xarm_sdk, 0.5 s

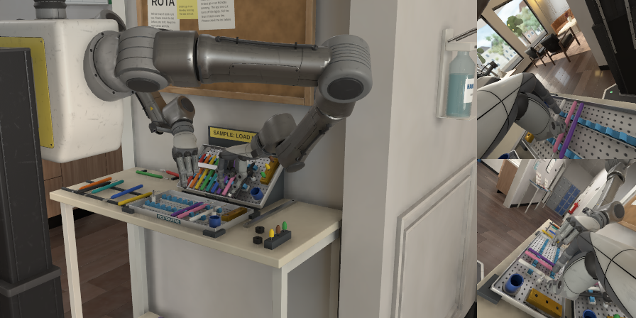R 449 -152 108, -1 27 -96, -1 96 27, 7, tips 16 33 135, 17 67 135, 7 47 80, -11 43 71. L 440 -1 95, -9 -14 -99, 63 76 -16, 6, tips 16 -34 134, 17 -67 135, 7 -47 80, -11 -43 71. Camera -645 -1021 545, 77 59 -25, 60 -80 -1
right.set_servo_cartesian([448.9, -151.8, 108.0, 164.1, -0.4, -179.1])
right.set_gripper_position(61)
right.move_thumb(15.7, 33.5, 134.5)
right.move_index(16.8, 67.3, 135.3)
right.move_middle(6.8, 46.9, 79.9)
right.move_ring(-10.8, 43.4, 71.3)
left.set_servo_cartesian([440.0, -0.8, 94.6, -170.7, 1.2, 140.4])
left.set_gripper_position(51)
left.move_thumb(15.9, -34.5, 134.1)
left.move_index(17.0, -66.7, 135.1)
left.move_middle(7.1, -47.2, 80.1)
left.move_ring(-10.8, -43.5, 71.2)

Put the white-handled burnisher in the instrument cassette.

right.set_servo_cartesian([433.7, -84.4, 51.6, 154.0, 0.0, -179.4])
right.move_thumb(15.9, 33.6, 134.9)
right.move_index(16.3, 67.8, 135.6)
right.move_middle(6.0, 46.9, 80.2)
right.move_ring(-10.8, 43.1, 71.8)
left.set_servo_cartesian([446.0, 97.0, 93.8, -164.5, -0.9, 88.5])
left.move_thumb(15.8, -34.6, 134.1)
left.move_index(16.7, -67.4, 135.0)
left.move_middle(7.0, -47.1, 79.6)
left.move_ring(-10.8, -43.5, 70.9)
